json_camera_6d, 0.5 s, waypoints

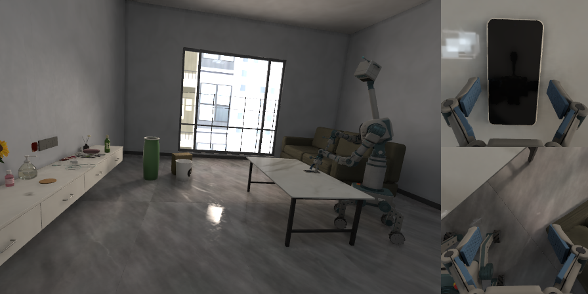R 1240 32 2617, -36 88 31, 45 -12 88, 96. L 983 253 2374, -42 90 12, -8 -17 98, 96. Base. Camera 591, 8 -98 -17
{"right": {"position": [1.240, 0.032, 2.617], "rotation": [-0.817, -0.453, 0.356, 0.453, -0.124, 0.883], "gripper": 0.096}, "left": {"position": [0.983, 0.253, 2.374], "rotation": [-0.905, -0.402, -0.139, -0.075, -0.170, 0.983], "gripper": 0.096}, "base": [0.000, 0.000, 0.000]}

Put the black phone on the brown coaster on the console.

{"right": {"position": [1.239, 0.032, 2.617], "rotation": [-0.817, -0.453, 0.356, 0.453, -0.123, 0.883], "gripper": 0.096}, "left": {"position": [0.982, 0.257, 2.376], "rotation": [-0.903, -0.407, -0.141, -0.076, -0.172, 0.982], "gripper": 0.069}, "base": [0.000, 0.000, 0.000]}
